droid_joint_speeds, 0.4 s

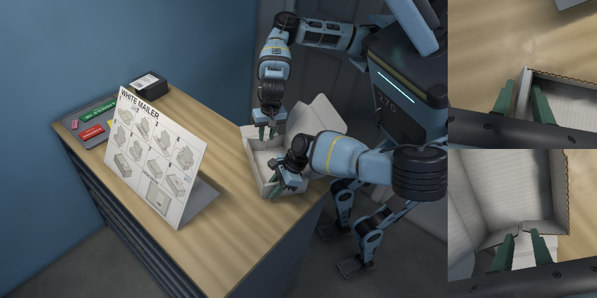R joints 125 30 -106 99 94 -77 -19, 511 -129 72, 1 -1 -100, 100 -6 2, 28. L joints 128 20 -121 100 -114 58 87, 569 81 28, 44 -2 -90, -7 -100 -2, 28. Torso joints 402. Base. Camera 863 635 836, -17 -69 -71, -97 26 -2

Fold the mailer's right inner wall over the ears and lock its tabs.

[0.00, 0.00, 0.00, 0.00, 0.00, 0.00, 0.00, 0.74, -0.01, 0.03, -0.02, 0.08, -0.19, 0.01, 0.15, 0.92, 0.001, 0.000, 0.000, 0.000]
